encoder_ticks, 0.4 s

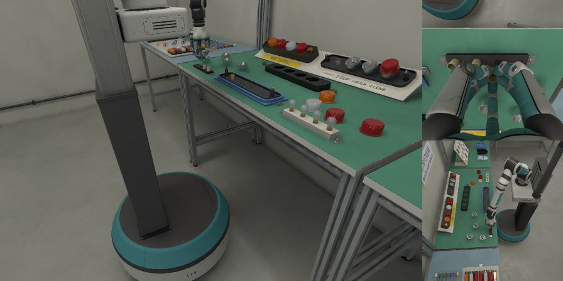R joints -50 43 109 1 27 9, 374 380 873, -1 0 -100, 77 64 0, 15, tips 0 -16 146, 15 -5 146, 9 13 145, -9 12 146, -14 -5 145. Torso joints 770. Base. Camera -89 -882 1167, 30 79 -53, 92 -39 -6
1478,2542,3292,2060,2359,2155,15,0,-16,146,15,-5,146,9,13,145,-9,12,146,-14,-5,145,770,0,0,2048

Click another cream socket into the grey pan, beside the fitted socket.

1575,2459,3414,2061,2322,2056,0,0,-10,143,6,-2,141,4,7,142,-4,5,142,-8,-3,141,770,0,0,2048
